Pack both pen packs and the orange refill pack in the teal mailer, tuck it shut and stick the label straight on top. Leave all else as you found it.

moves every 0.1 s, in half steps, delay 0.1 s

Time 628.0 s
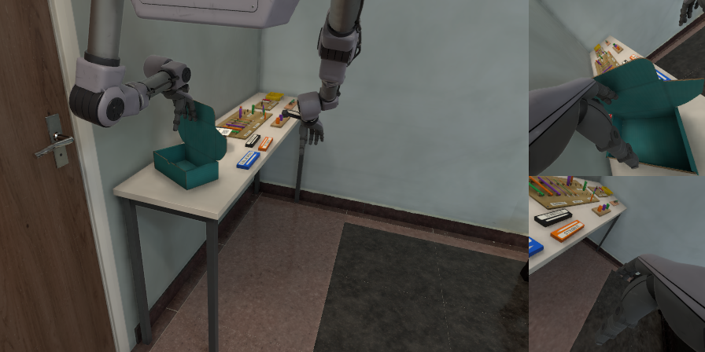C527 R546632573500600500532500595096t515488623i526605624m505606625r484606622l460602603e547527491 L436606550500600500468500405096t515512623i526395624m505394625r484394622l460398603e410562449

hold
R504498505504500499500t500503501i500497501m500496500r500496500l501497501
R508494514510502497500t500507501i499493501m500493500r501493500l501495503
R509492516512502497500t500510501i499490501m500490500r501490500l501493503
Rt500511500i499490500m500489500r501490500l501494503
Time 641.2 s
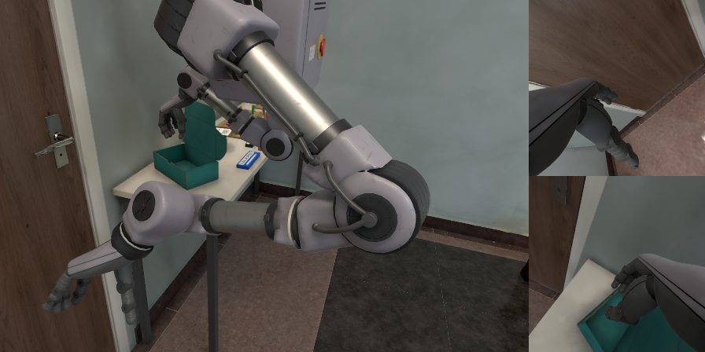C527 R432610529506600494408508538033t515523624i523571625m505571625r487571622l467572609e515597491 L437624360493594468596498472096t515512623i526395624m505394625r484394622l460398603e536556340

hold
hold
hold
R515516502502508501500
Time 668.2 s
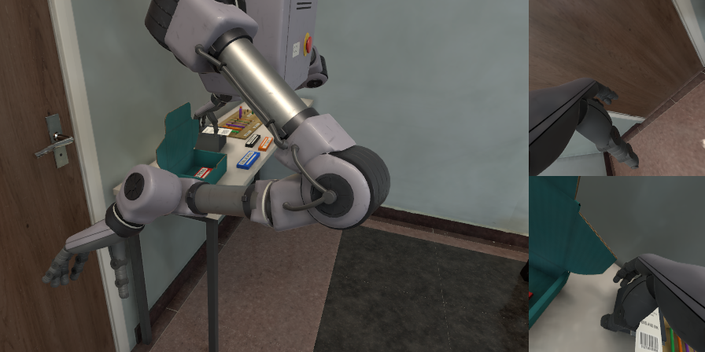C527 R445631593504600499405504532063t515507624i524585625m505586625r486586622l464586610e542564562 L429624375492594468595498469096t515512623i526395624m505394625r484394622l460398603e528556352

R487498498
hold
hold
B499500500
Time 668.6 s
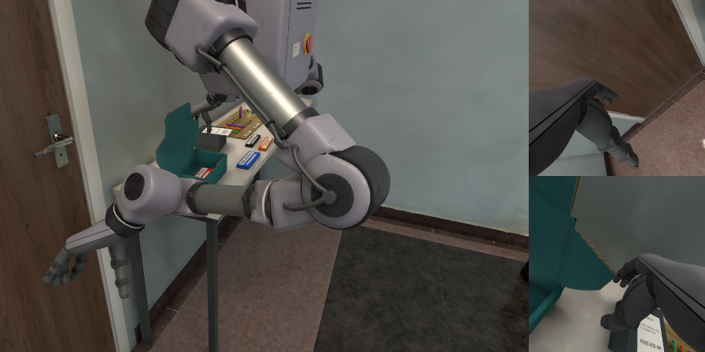C527 R442630593500600500405500530063t515507624i524585625m505586625r486586622l464586610e541565560 L429624375492594468595498469096t515512623i526395624m505394625r484394622l460398603e528556352

B492499500
B480496500
B465493501
B453490501
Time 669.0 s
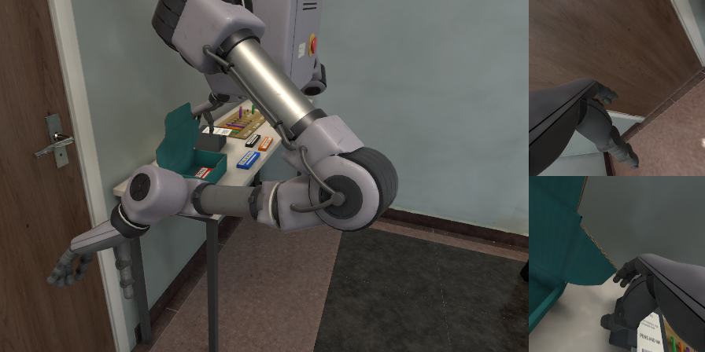C527 R448630592500600500405500530063t515507624i524585625m505586625r486586622l464586610e548565560 L436624374492594468595498469096t515512623i526395624m505394625r484394622l460398603e535556351

B443488501
B438487500
B437488501
B441488501
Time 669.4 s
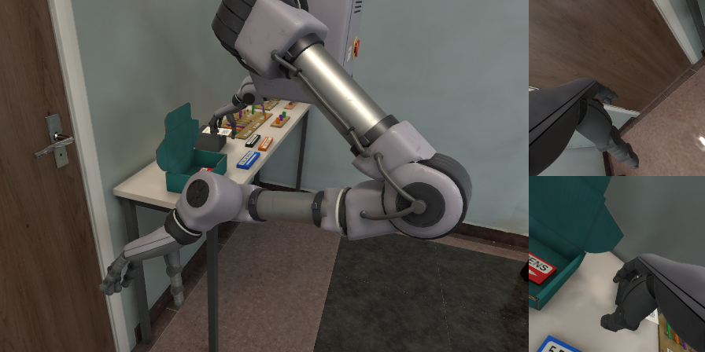C527 R473630589500600500405500530063t515507624i524585625m505586625r486586622l464586610e572565557 L461624370492594468595498469096t515512623i526395624m505394625r484394622l460398603e560556348

B449490501
B460492500
B474495500
B489498500
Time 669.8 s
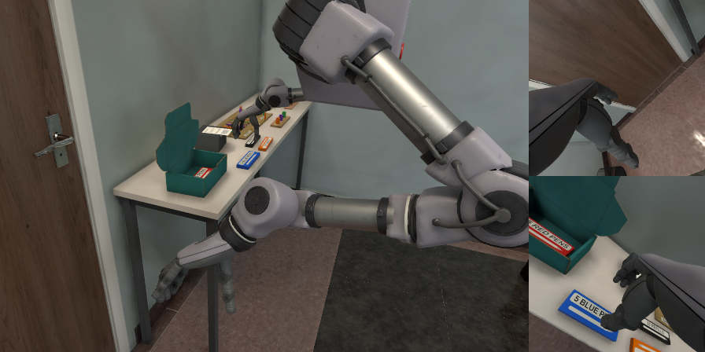C527 R491631586500600500405500530063t515507624i524585625m505586625r486586622l464586610e590565554 L480624368492594468595497469096t515512623i526395624m505394625r484394622l460398603e577556345

hold
hold
hold
hold
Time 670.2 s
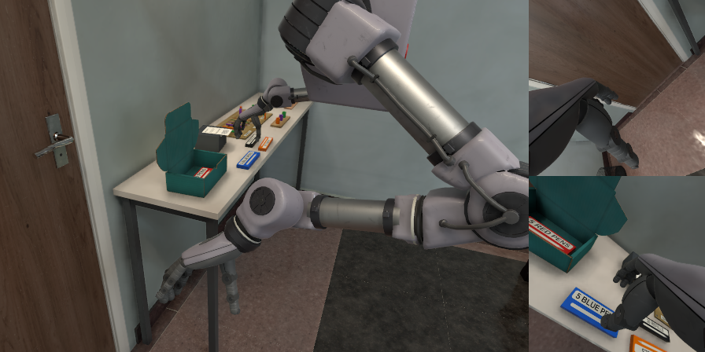C527 R491630586500600500405500530063t515507624i524585625m505586625r486586622l464586610e590565554 L479624368492594468595498469096t515512623i526395624m505394625r484394622l460398603e578556345

hold
hold
R502524499
R504552499
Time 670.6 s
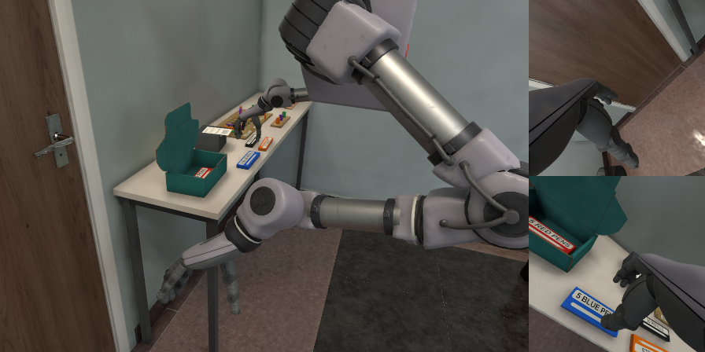C527 R491632587500600500404500530063t515507624i524585625m505586625r486586622l464586610e590567553 L479624368492594468595498469096t515512623i526395624m505394625r484394622l460398603e578556345

R505574496
R508578498
R506570500500502500500
R504554499
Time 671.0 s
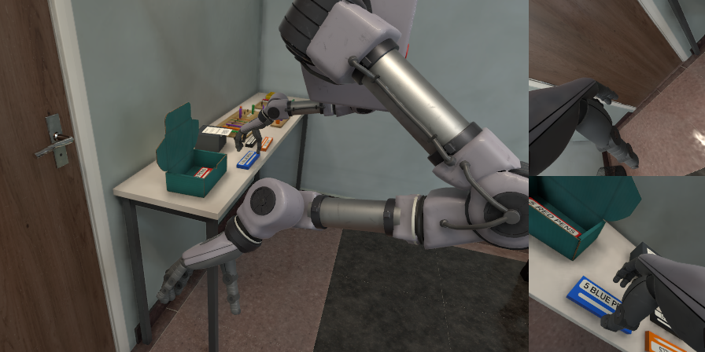C527 R492647586500600500405500530063t515507624i524585625m505586625r486586622l464586610e585577544 L479624368492594468595498469096t515512623i526395624m505394625r484394622l460398603e578556345

R502542499
R500534500
R500520500
hold
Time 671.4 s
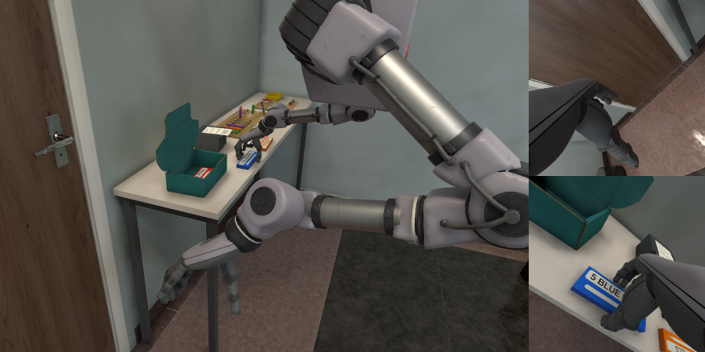C527 R492654586500600500405500530063t515507624i524585625m505586625r486586622l464586610e582580540 L479624368492594468595498469096t515512623i526395624m505394625r484394622l460398603e578556345

hold
Rt500502500i500498500m500499500r500498500l500499500
Rt500505500i499495500m500495500r500495500l501496500
Rl501496500
Rt500505500i500495500m500495500r500495500l501496500
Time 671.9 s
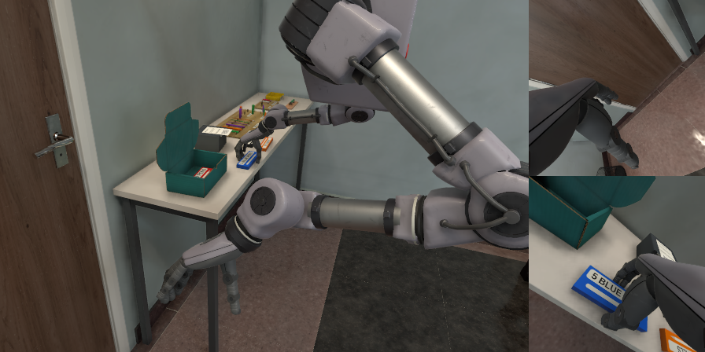C527 R492654586500600500405500530056t515511624i524581625m505582625r486582622l464583610e582580540 L479624368492594468595498469096t515512623i526395624m505394625r484394622l460398603e578556345

Rt500504500i500495500m500495500r500495500l501496500
Rt500504500i500495500r500495500
Rt500504500i500495500m500496500r500495500l501496500
Rt500499500i500495500m500496500r500495500l501496500
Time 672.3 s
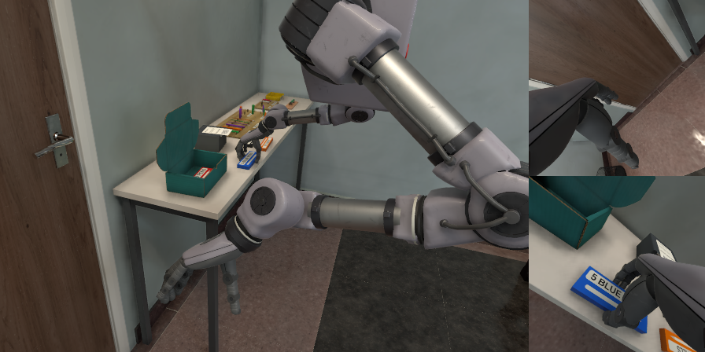C527 R492654586500600500405500530048t515514625i523577625m505577625r487576622l465578610e582580540 L479624368492594468595498469096t515512623i526395624m505394625r484394622l460398603e578556345

R500502500i500501500m500496500r500501500
Rt500502500i500499500m500501500r500499500l501496500
Rt500509499i500498499m500501500l501496500
Rt500513499i500496500
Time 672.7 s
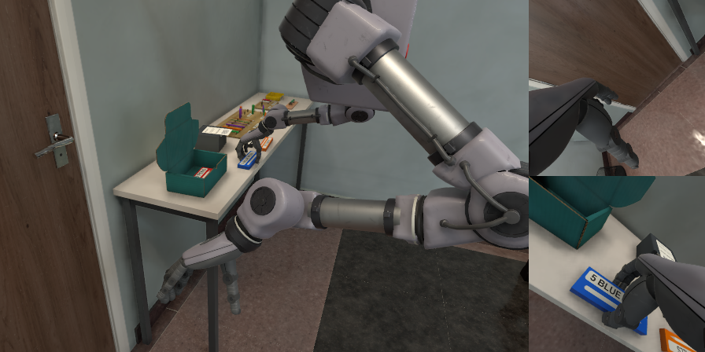C527 R492654586500600500405500530048t515513624i523575625m505576625r487575622l466573610e582580540 L479624368492594468595498469096t515512623i526395624m505394625r484394622l460398603e578556345

Rt501514498i500495499m500497499r500498500
Rt501512499i500494500
Rt501512498i499493499m500496499r500497499l500498500
Rt501512499m500496500
hold
R500496500
R499472498
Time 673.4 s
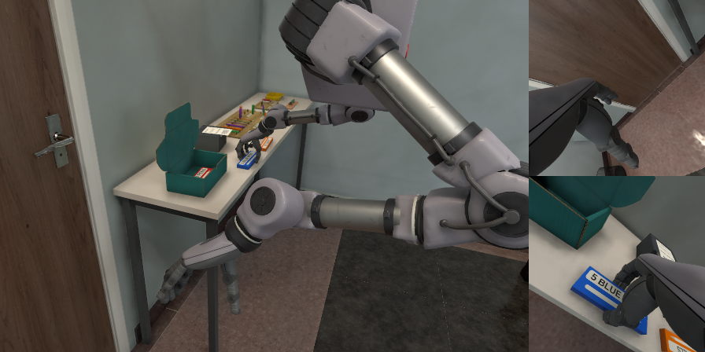C527 R492654586500600500405500531045t515515625i523575625m505575625r487575621l467570610e582580540 L479624368492594468595498469096t515512623i526395624m505394625r484394622l460398603e578556345

R499444496
R497422482500498500500
R493418462500496500500
R475428441501496502500
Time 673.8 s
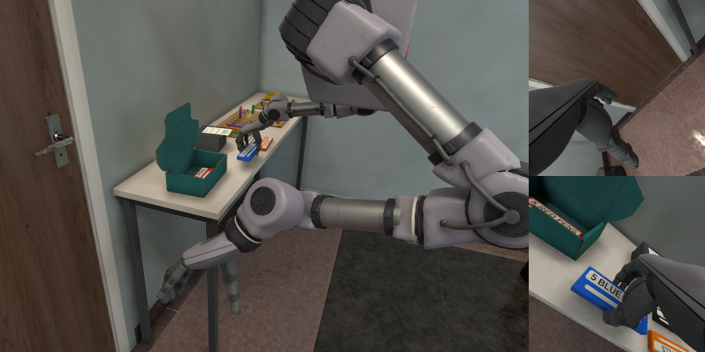C527 R492640582500600500404500529045t515515625i523575625m505575625r487575621l467570610e589574545 L479624368492594468595498469096t515512623i526395624m505394625r484394622l460398603e578556345

R452446428501496502500
R434464423
R428476423500498500500
R424486424
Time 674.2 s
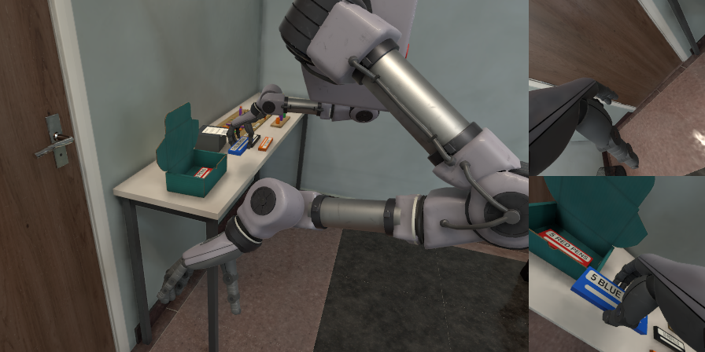C527 R480632568499600501404499528045t515515625i523575625m505575625r487575621l467570610e581584534 L479624368492594468595498469096t515512623i526395624m505394625r484394622l460398603e578556346

R423492426499498498500
R420494425
R421498429
R421502427498498501500
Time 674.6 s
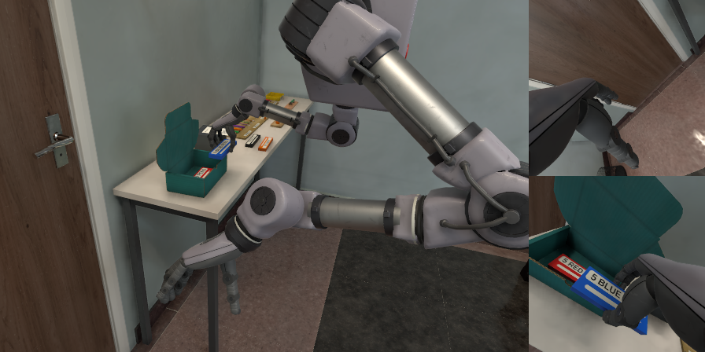C527 R465630552500600501404500527045t515515625i523575625m505575625r487575621l467570610e560595513 L479624368492594468595498469096t515512623i526395624m505394625r484394622l460398603e578556346

R424504430
R437502441
R452502456
R475502478
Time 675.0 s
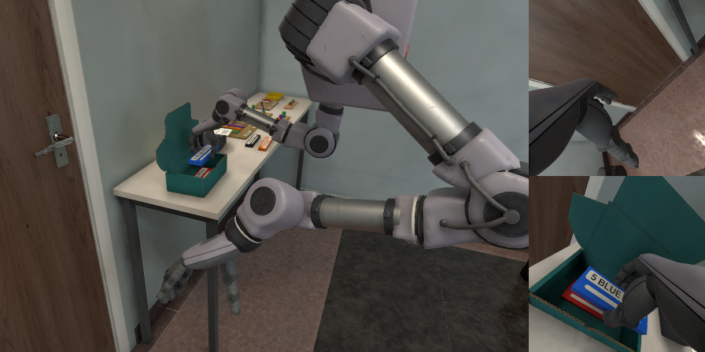C527 R451631540500600500403500526045t515515625i523575625m505575625r487575621l467570610e545596498 L479624368492594468595498469096t515512623i526395624m505394625r484394622l460398603e578556346

R491500492
hold
hold
R499524502500498500500
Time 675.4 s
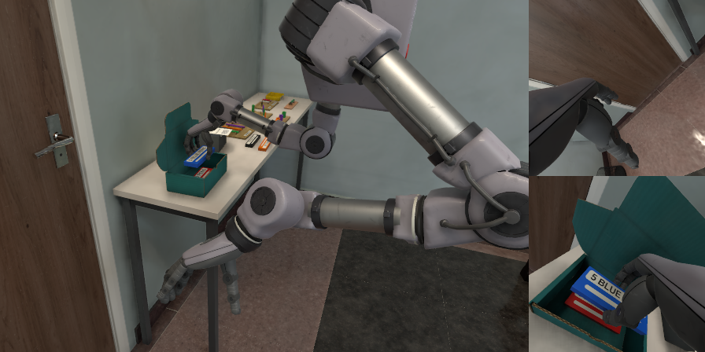C527 R450631539500600500403500526045t515515625i523575625m505575625r487575621l467570610e544596496 L479624368492594468595498469096t515512623i526395624m505394625r484394622l460398603e578556345

R499548502500496500500
R501566502
R500566500
R500550500
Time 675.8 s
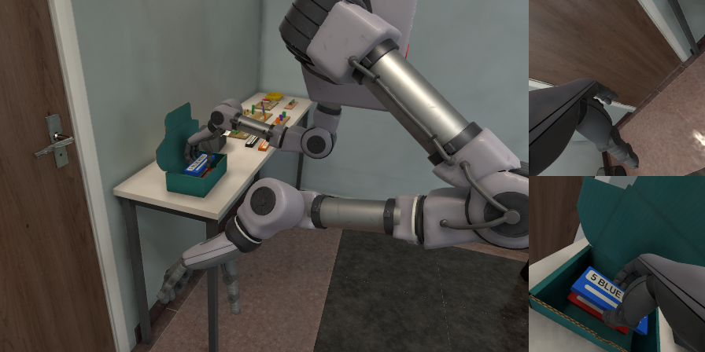C527 R450642539500600500403500524045t515515625i523575625m505575625r487575621l467570610e545596497 L479624368492594468595498469096t515512623i526395624m505394625r484394622l460398603e578556345

R500536500
R500526500
R500522500t500513498m500497499r500499500
R500514500
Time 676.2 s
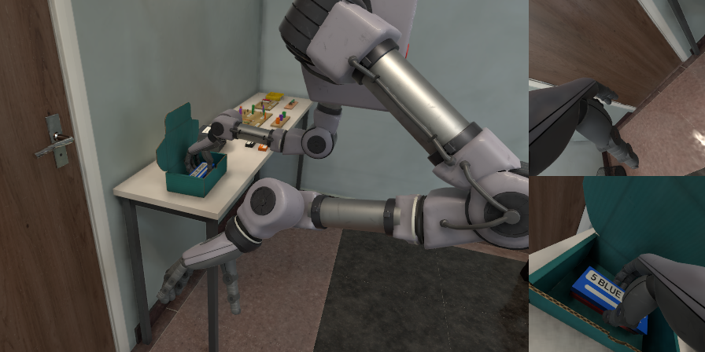C527 R450649539500600500403500524045t515515625i523575625m505575625r487575621l467570610e545596497 L479624368492594468595498469096t515512623i526395624m505394625r484394622l460398603e578556345

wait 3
Rt500506500i500497500m500498500r500499500
Rt501500500i500499500m500499500r500499500
Rt500499500i500501500m500501500r500501500l500501500
hold
Rt499500500i500501500m500502500r500502500l500502500
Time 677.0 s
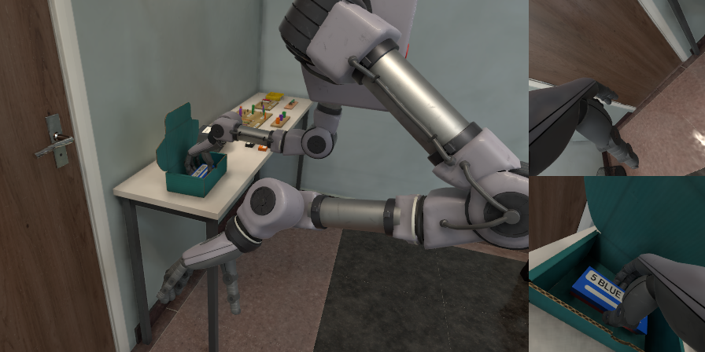C527 R450649539500600500403500524049t515513625i523577626m505577625r487577622l467571610e545596497 L479624368492594468595498469096t515512623i526395624m505394625r484394622l460398603e578556345

Rt500499500i500501500r500502500l500502500
Rt500495500i500505500m500505500r500505500l499505500
Ri501506500m500506500r499506500l498509500
Rt500498500l498508500
Rl499507500
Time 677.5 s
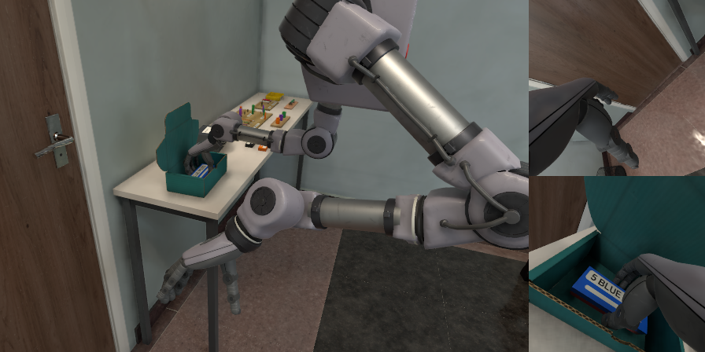C527 R450649539500600500403500524058t515509625i524582626m505583625r486583622l465580610e545596497 L479624368492594468595498469096t515512623i526395624m505394625r484394622l460398603e578556345

R500482500t500501500
R500452500t500501500
R505426509
R515412523
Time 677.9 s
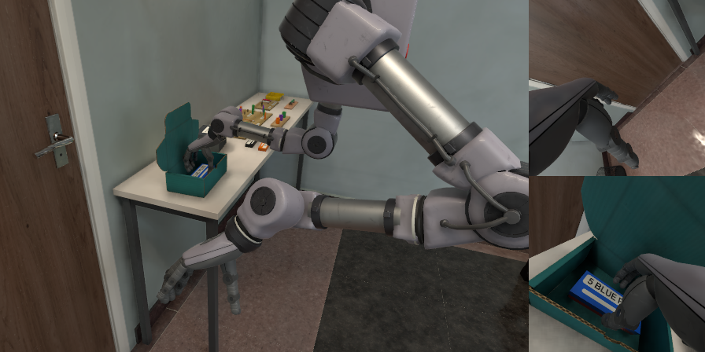C527 R450641540500600500403500524058t515510625i524583626m505583625r486583622l464583610e545596497 L479624368492594468595498469096t515512623i526395624m505394625r484394622l460398603e578556345

R530420546
R546452568
R557480584
R561498591
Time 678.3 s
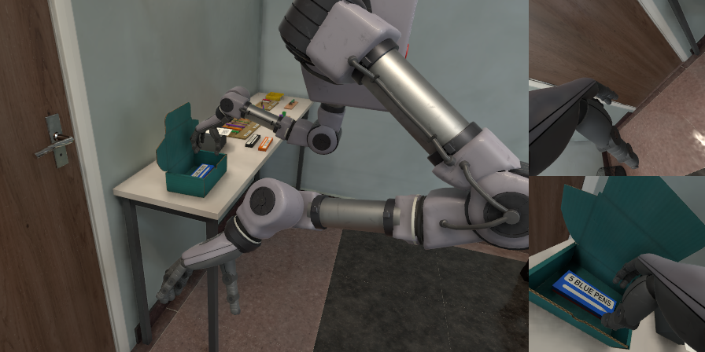C527 R459630552500600500403500524058t515510625i524583626m505583625r486583622l464583610e554595512 L479624368492594468595498469096t515512623i526395624m505394625r484394622l460398603e578555345

R562508593
R562514593
R561516591
R561518591
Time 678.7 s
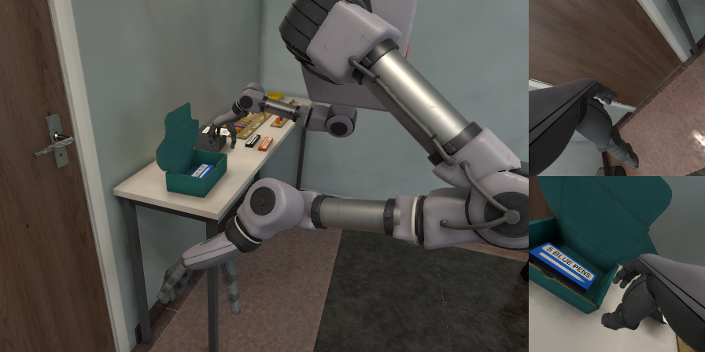C527 R471632571500600500403500524058t515510625i524583626m505583625r486583622l464583610e570587534 L479624368492594468595498469096t515512623i526395624m505394625r484394622l460398603e578555345

R561520589
R561520591
R561520591
R559520591
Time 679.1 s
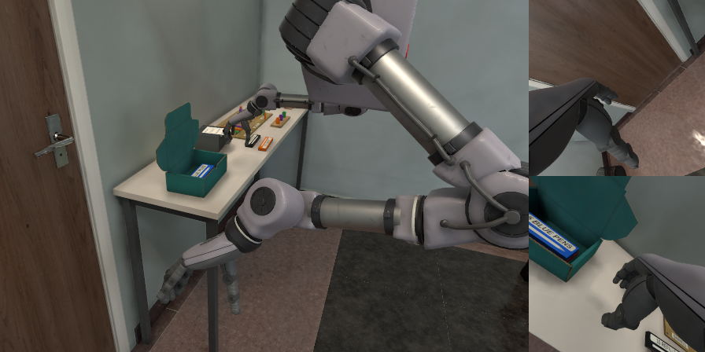C527 R484636590500600500403500524058t515510625i524583626m505583625r486583622l464583610e580574550 L479624368492594468595498469096t515512623i526395624m505394625r484394622l460398603e578555345

R559520591
R561520589
R561520591
R561520591
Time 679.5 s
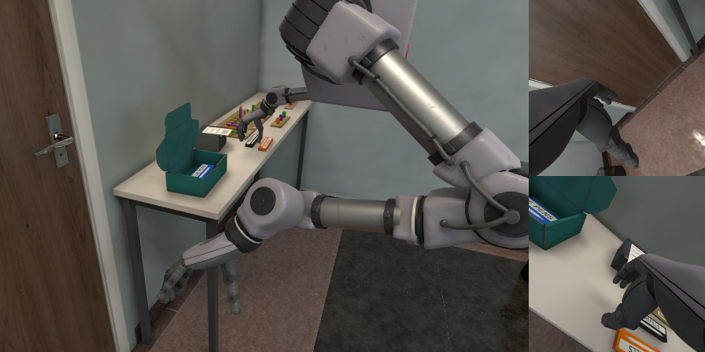C527 R496640608500600500403500524058t515510625i524583626m505583625r486583622l464583610e582564559 L479624368492594468595498469096t515512623i526395624m505394625r484394622l460398603e578555345

R561520591
R559520589
R554518580
R543514565
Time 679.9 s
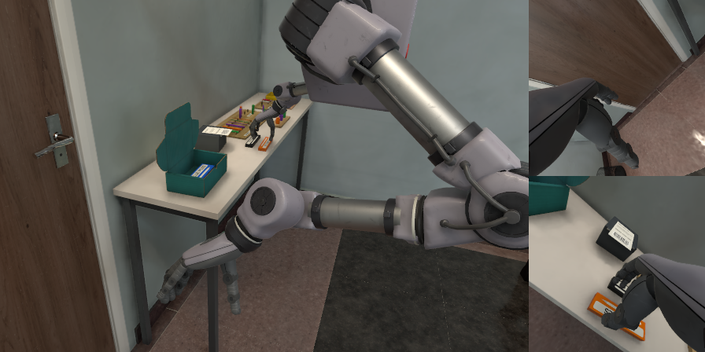C527 R508644626500600500403500524058t515510625i524583626m505583625r486583622l464583610e577561564 L479624368492594468595498469096t515512623i526395624m505394625r484394622l460398603e578556345

R529510542
R514506519
R503502503
hold
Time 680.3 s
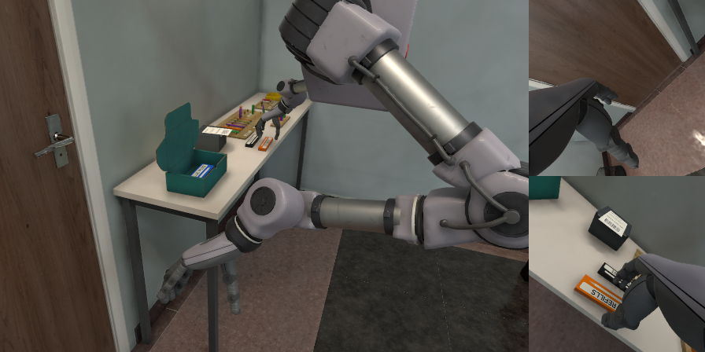C527 R512645632500600500403500524058t515510625i524583626m505583625r486583622l464583610e572560565 L479624368492594468595498469096t515512623i526395624m505394625r484394622l460398603e578556345

hold
R500518500
R500536500
R499546498
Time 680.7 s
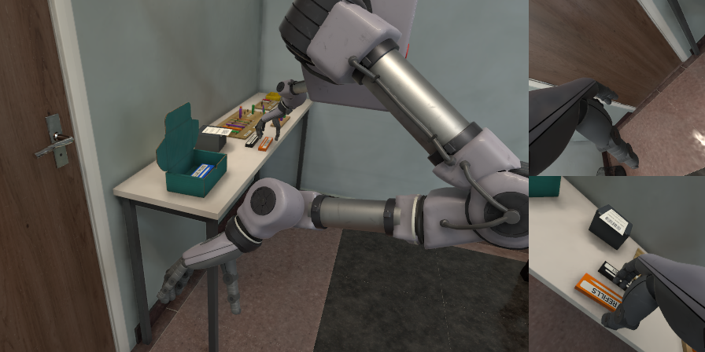C527 R512649632500600500403500524058t515510625i524583626m505583625r486583622l464583610e569563565 L479624368492594468595498469096t515512623i526395624m505394625r484394622l460398603e578556345

R498538499
R500522500
hold
hold
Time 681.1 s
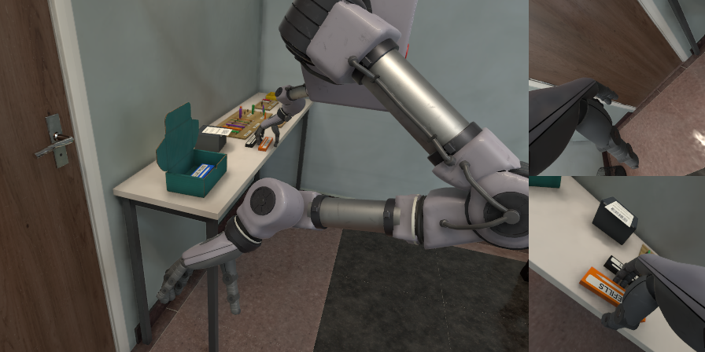C527 R512654632500600500403500524058t515510625i524583626m505583625r486583622l464583610e563565564 L479624368492594468595498469096t515512623i526395624m505394625r484394622l460398603e578556345

hold
Rt500502500i500498500m500498500r500498500
Rt500505500i500495500m500495500r500495500l501497500
hold
Rt500504500i500495500m500495500r500495500l501497500
Rt500504500i500495500m500495500r500495500l501497500
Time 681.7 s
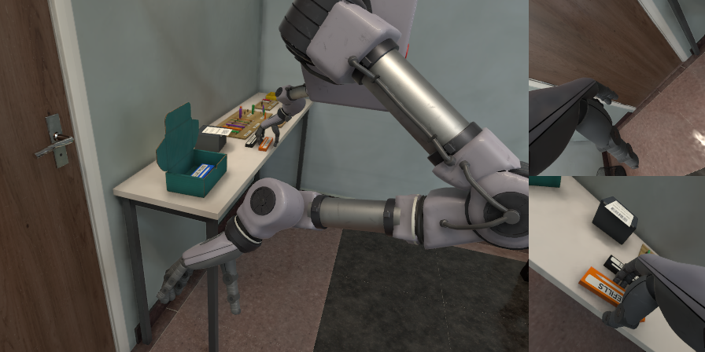C527 R512654632500600500403500524050t515514625i523579626m505579625r486579622l465580610e563565564 L479624368492594468595498469096t515512623i526395624m505394625r484394622l460398603e578556345

Rt500504500i500495500m500495500r500495500
Rt500504500i499495500m500495500r500495500l501497500
R500502500t500504500i499494500m500495500r500495500l501497500
Rt500504500i499494500m500495500r500495500
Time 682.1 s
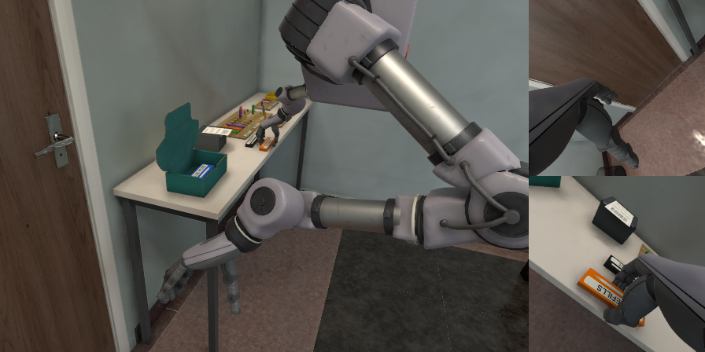C527 R512654632500600500403500524040t515519625i523574626m505573625r487573622l466577610e563565564 L479624368492594468595498469096t515512623i526395624m505394625r484394622l460398603e578556345

Rt500505500i499494500m500495500r500495500l501497500
Rt500506500i499494500m500495500r500495500
Rt500503500i499493500m500495500r500495500l501497500
Rt500504499i500497499m500500499r500495500l501496500
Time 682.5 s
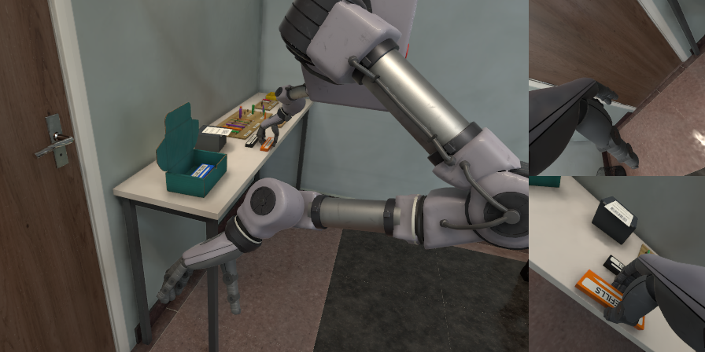C527 R512654632500600500403500524033t515519625i522568626m505568626r487567622l466574610e563565564 L479624368492594468595498469096t515512623i526395624m505394625r484394622l460398603e578556345

Rt500510498i500496498m500500499r500499500l501493500
Rt501515497i500495498m500499499r500498499l502491499
Rt501515497
Ri500494499m500497500
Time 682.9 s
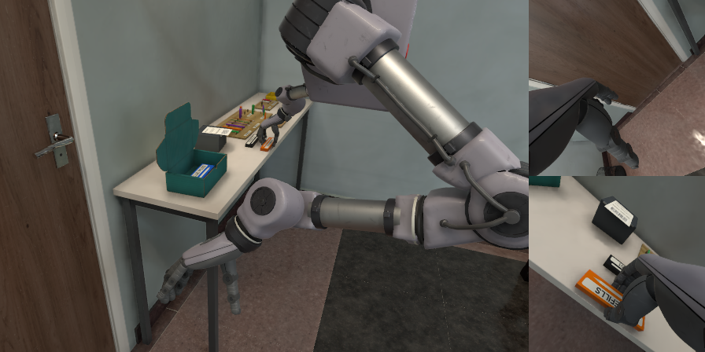C527 R512654632500600500403500524032t515520625i522567625m505567625r488566622l468565609e563565564 L479624368492594468595498469096t515512623i526395624m505394625r484394622l460398603e578556345

Rl500499500
hold
Rm500498499
hold
R499496498
R497472497
